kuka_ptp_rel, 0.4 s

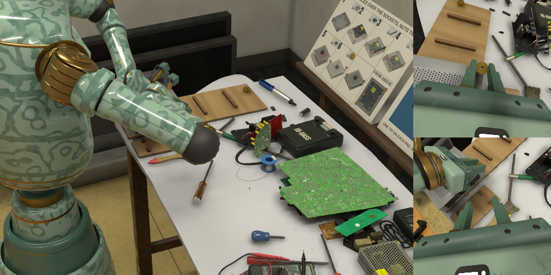R joints 68 37 -99 127 33 -61 -107, 395 -3 118, 44 57 -69, 79 -61 1, 40. L joints 73 31 -115 113 25 -94 -42, 485 111 65, 80 -4 -59, -5 -100 0, 23. Torso joints 318. Base. Camera -199 -1526 1159, 35 75 -56, 91 -42 0

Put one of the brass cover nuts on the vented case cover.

L: PTP_REL {A1 0.11, A2 -0.03, A3 -0.05, A4 -0.11, A5 0.27, A6 0.27, A7 -0.26}
L: GRIP(34.4)
